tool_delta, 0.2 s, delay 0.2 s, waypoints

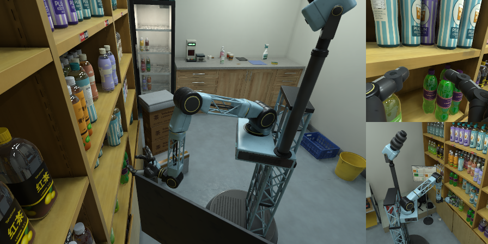R -272 863 928, -91 -5 40, 41 0 91, 65, tips 0 -45 175, 30 124 157, 0 43 178, -30 125 157. Base. Camera 1832, 2 52 85, 100 -3 0

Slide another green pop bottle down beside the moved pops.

R605404455528507502500t500500500i500499500m500500499r500500500 B500500500
